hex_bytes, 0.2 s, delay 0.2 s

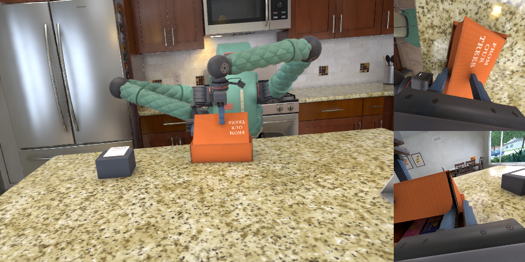R -26 297 1148, -12 13 -98, -99 0 12, 20. L 84 239 1121, 2 99 13, -11 13 -99, 50. Base. Camera 1307, -2 24 97, 100 8 0

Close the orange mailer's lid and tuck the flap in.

7FE80176D800800800D208008008008008008008C9800800800
